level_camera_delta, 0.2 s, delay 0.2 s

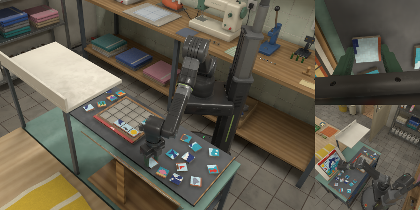R 37 1049 872, 0 100 0, 75 0 66, 47. Base. Camera 1081, 4 63 77, 100 -6 0

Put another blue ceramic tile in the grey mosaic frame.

R495470506500508500490 B500500500
